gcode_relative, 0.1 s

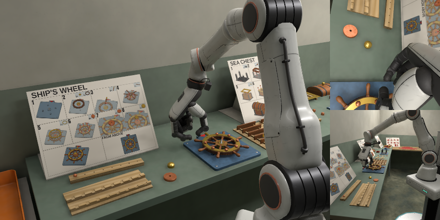R 410 -384 67, -37 -17 -91, 84 37 -40, 4, tips 24 48 155, 25 86 157, 9 62 102, -14 57 90, -31 56 80. Base. Camera 81 583 603, 39 -84 -38, -91 -42 -1

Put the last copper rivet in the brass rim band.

G91 G1 X20.6 Y21.3 Z2.6 A0.3 B-1.3 C4.4 S4.6
M100 (middle) -0.2 1.1 1.2
